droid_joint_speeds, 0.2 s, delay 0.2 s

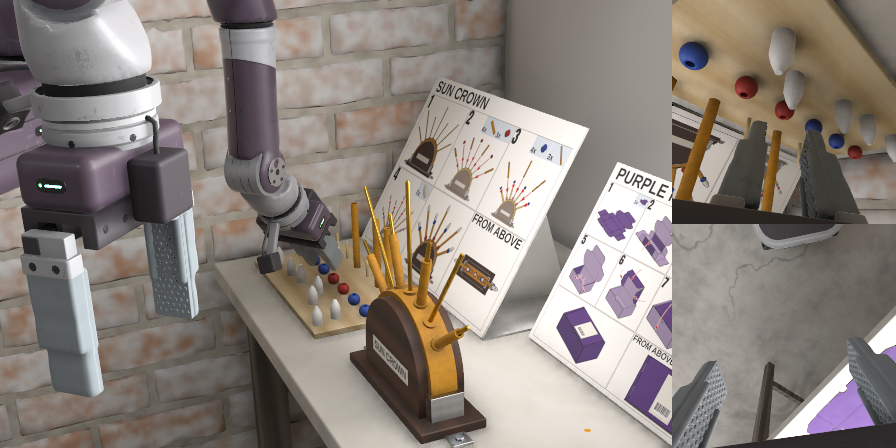R joints -17 20 18 126 0 16 17, 334 -104 1074, 0 0 -100, 0 100 0, 94. L joints 80 65 50 68 0 -42 0, 135 624 820, 11 63 -77, -98 17 0, 28. Torso joints 873. Base. Camera 653 -516 1317, -37 86 -34, 92 38 -5

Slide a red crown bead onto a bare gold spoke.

[0.00, 0.00, 0.00, 0.00, 0.00, 0.00, 0.01, 0.00, 0.00, 0.07, -0.03, -0.07, 0.00, 0.03, 0.00, 0.70, 0.000, 0.000, 0.000, 0.00]
